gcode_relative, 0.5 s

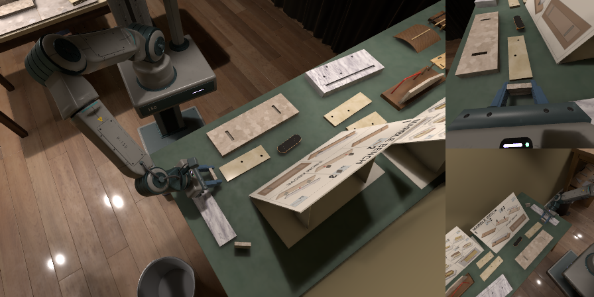R 559 29 30, -3 76 -64, 100 4 0, 45. Base. Camera 876 -66 789, -45 19 -87, 43 90 -3

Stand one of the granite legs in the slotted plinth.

G91 G1 X-43.3 Y43.3 Z50.7 A0.5 B0.0 C1.7 S35.1
